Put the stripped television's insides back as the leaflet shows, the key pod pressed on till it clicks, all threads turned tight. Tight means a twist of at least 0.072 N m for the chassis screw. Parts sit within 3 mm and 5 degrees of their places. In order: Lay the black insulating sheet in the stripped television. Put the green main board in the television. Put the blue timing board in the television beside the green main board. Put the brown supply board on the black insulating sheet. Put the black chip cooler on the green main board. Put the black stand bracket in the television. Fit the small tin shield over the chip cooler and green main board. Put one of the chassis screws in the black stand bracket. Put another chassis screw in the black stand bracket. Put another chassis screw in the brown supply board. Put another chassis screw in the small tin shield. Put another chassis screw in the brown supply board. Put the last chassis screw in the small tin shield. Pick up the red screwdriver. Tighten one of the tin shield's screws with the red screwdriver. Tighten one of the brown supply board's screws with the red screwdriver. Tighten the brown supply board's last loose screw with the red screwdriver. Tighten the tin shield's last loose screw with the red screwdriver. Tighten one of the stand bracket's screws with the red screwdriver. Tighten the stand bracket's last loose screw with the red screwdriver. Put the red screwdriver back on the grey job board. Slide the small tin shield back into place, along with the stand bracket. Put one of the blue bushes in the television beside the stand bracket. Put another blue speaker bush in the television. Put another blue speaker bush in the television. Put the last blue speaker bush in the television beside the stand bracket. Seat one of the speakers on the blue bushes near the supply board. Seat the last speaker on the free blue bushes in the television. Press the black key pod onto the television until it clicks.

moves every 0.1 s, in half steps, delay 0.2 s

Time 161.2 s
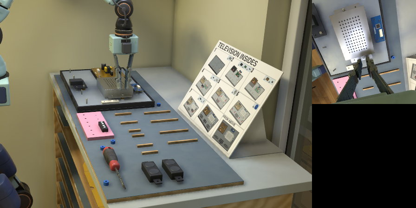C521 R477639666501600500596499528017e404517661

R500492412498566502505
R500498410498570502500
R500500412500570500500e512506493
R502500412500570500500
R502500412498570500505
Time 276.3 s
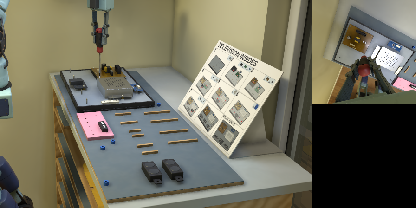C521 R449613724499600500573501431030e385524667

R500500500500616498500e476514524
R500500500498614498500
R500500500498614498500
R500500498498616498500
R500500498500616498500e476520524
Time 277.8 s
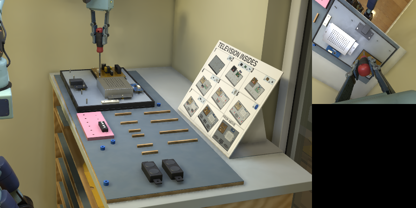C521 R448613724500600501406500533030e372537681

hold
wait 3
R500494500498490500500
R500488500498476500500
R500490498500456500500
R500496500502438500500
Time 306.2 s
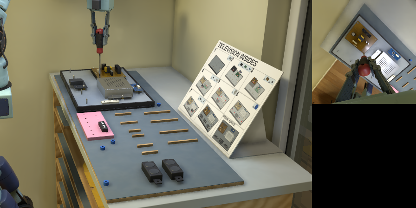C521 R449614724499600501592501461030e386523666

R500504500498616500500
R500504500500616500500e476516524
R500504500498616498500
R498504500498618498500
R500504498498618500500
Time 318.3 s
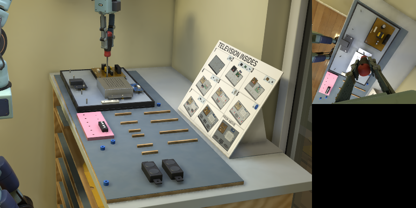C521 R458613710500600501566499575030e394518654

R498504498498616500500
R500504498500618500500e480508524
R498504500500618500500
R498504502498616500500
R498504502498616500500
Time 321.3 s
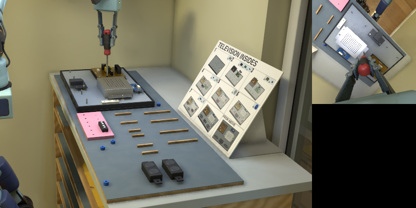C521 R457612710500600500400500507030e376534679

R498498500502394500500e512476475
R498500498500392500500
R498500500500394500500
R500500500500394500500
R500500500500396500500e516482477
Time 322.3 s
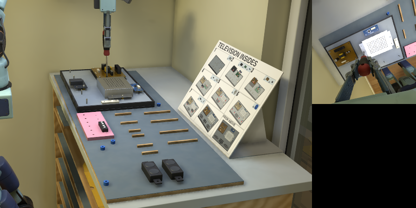C521 R457612710500600500536500407030e384522665

R500500500502394500500
R500500500500394500500e515492483
R502500502500394500500
R500500500500394500500
R502498498500394500500e513494485
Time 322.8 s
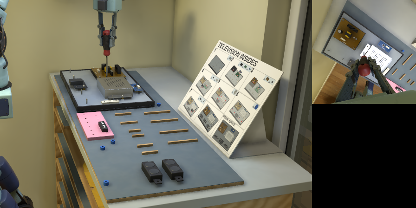C521 R458612710500600500598500481030e389519659

R500500500500394500500
R500500502500396500500
R502500500500394500500
R502498500502402500500
R500500502502440500500
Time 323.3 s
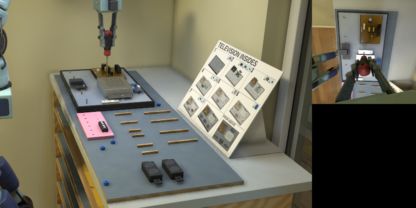C521 R458612710500600500568500574030e394518655

R498500500
R498500500500496500500
hold
hold
R500504500e497504508
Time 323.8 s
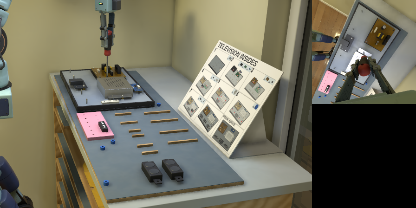C521 R458612710501600501545499589030e395517653

R500508498
R498508500
R500506498500508500500
R500504500498548500500
R500504500498592500500
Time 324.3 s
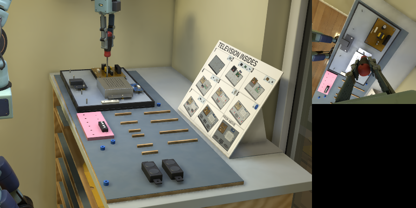C521 R458613710501600501547499588030e394517654

R500504500498612500500
R500504498500616500500e481508521
R500504498500616500500
R498504500498614500500
R498504500498618500500
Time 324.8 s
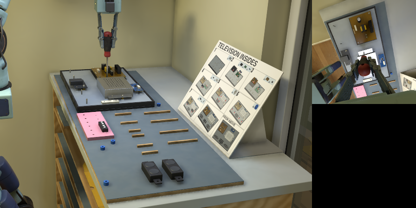C521 R458613710500600501600500509030e390519658

R498504500498618500500e480512527
R498504500498618500500
R498504502498616500500
R500504500500618500500e480518529
R500504500500618500500
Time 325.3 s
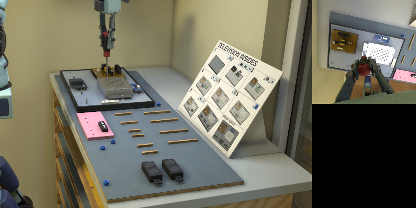C521 R457613710500600500554500416030e385521664

R498504502498616500500
R498504502498614500500
R500504502500614500500e478524532
R500504502500616500500
R500504502498616500500
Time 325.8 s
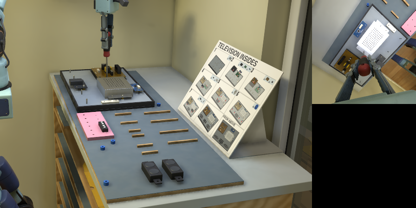C521 R457613710500600501450501414030e380527671

R500504502498616500500e480530533
R500504502500616500500
R500504502498616498500
R500504502498614498500e484536531
R500504500500610500500
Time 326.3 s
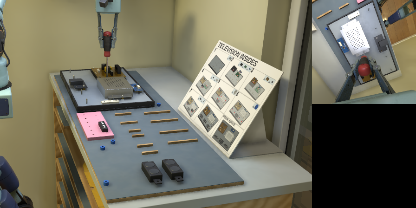C521 R457613710500600500401500516030e376534679

R500504500500568500500
R500504502500526500500
hold
hold
R500496500500488500500
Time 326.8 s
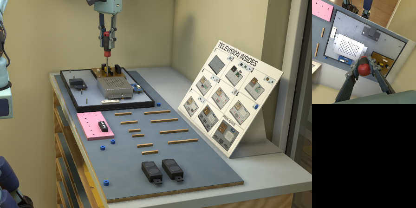C521 R458613710500600500416500554030e374538683

R500490500500474500500
R500490500500456500500
R500494500500438500500e503484488
R500498500500418500500
R498500500500402500500
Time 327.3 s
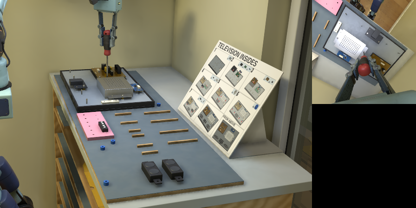C521 R457612710500600500403500525030e375535680

R498500498502396500500e510474473
R500500500502396500500
R500500500500394500500
R500498500500394500500
R500498498500394500500e514478475
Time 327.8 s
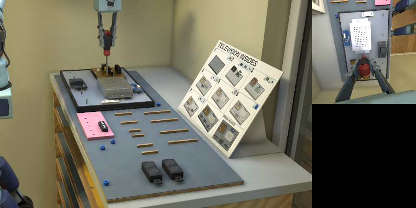C521 R457612710500600500425500434030e379528673

R498500498500392500500
R498500500500394500500
R500500500502394500500e516484477
R502500498502394500500
R500500498500394500500
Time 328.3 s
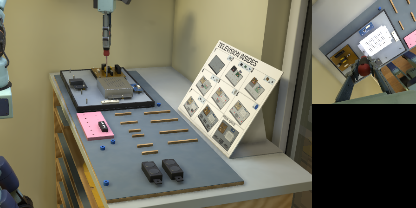C521 R457612710500600500517500401030e383523666

R500498500500394500500
R500498502500396500500e517492483
R500500500500394500500
R500500500500394500500
R502500498500394500500
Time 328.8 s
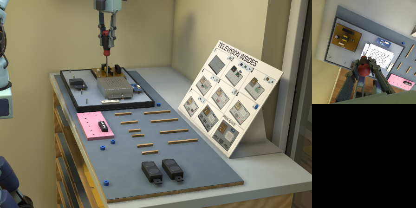C521 R457612710500600500592500462030e388520660

R502500500500396500500e513496487
R500500500500394500500
R500498502500394500500
R502498500500394500500
R500500500500400500500
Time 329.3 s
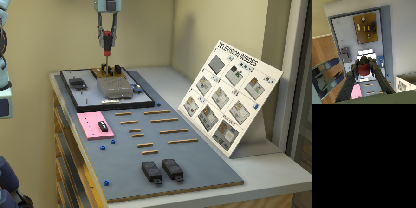C521 R458612710500600500582500558030e393518656

R500500500500440500500e506498496
R500500500500480500500
hold
hold
R498504500
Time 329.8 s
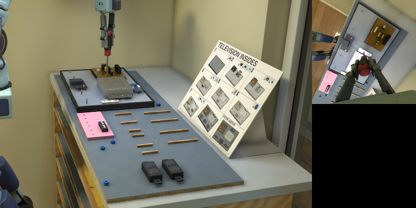C521 R458612710501600500545500589030e394518654

R498508502
R498508502
R500508500500508502500
R500506500500548502500
R500506500500592500500
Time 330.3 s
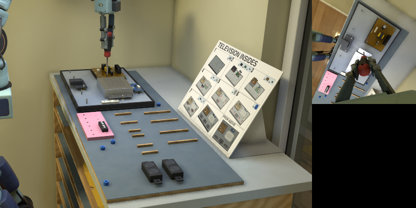C521 R458613710500600500548500588030e395518654

R498506500500612500500e479506520
R498506500500616500500
R498506500500614500500
R498506500500618500500
R498506500500616500500e482512523
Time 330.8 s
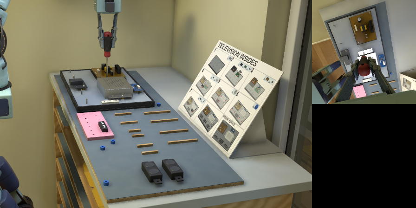C521 R458613710501600500600499509030e390519658

R498506502500614502500
R498506502498618500500
R498506502498616500500e480514529
R498506500500616500500
R500506500500616500500
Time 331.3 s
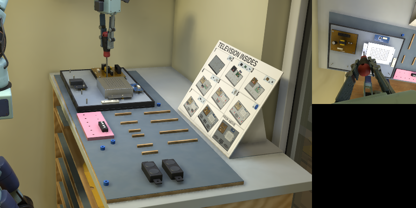C521 R457613710501600500553500415030e385522664

R500506502500616500500e480522531
R500506502500616500500
R498506502498616500500
R500506502500616500500e480528533
R500506502500616500500
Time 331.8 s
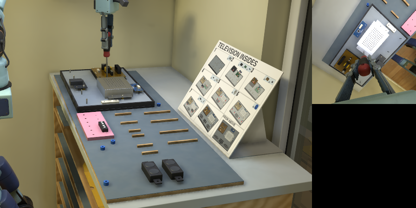C521 R457613710500600500450500414030e380527671

R500506502498618500500
R500506502498616500500e482534533
R500506500500614500500
R500506500498616500500
R500506502498610500500
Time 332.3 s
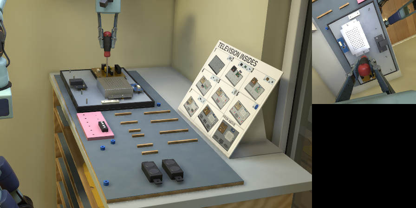C521 R458613710500600501401500516030e376534679

R500506502498568500500e489526521
hold
hold
hold
R500498500500490500500
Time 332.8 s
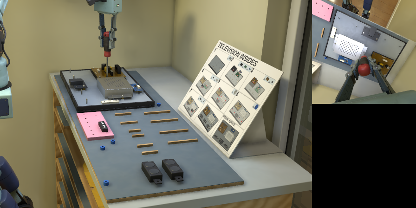C521 R458613710500600500416500554030e374539683

R500490500500476500500
R500488500500456500500
R500494500500438500500
R500498500500418500500
R498500500500402500500e506476477
